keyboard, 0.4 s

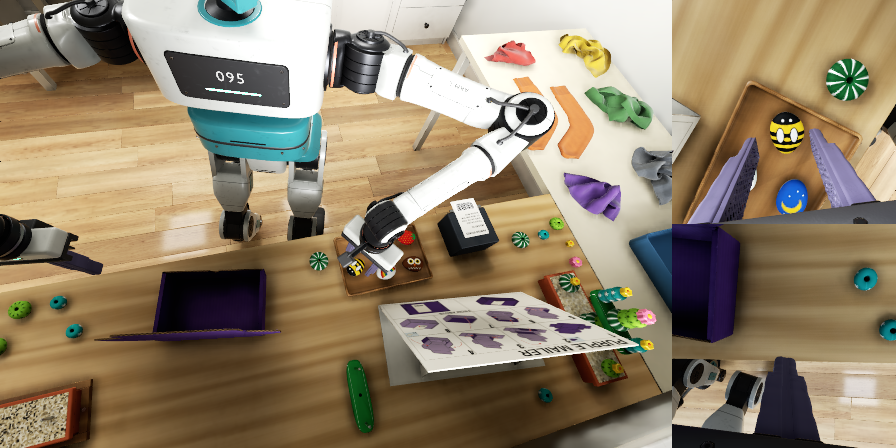R -445 687 176, 17 98 1, -98 17 -5, 0. L 143 748 225, 0 100 0, -75 0 66, 56. Base. Camera 819, 10 91 40, 99 -11 0

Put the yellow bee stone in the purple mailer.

L> d1 f40 w2 e2
